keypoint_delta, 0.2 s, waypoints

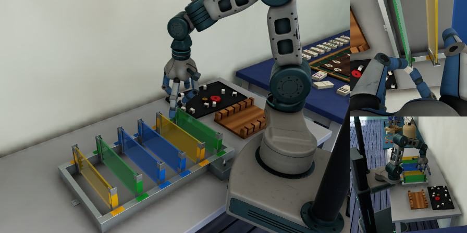R 30 542 967, 1 100 6, -96 0 28, 11, tips 0 -15 154, 97 0 156, 0 15 155, -98 0 156. Base. Camera 692, 1 54 84, 100 -2 0

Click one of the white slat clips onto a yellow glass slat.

R477499448489500506509500495t500525484i500500500m500462469r500500500 B500500500
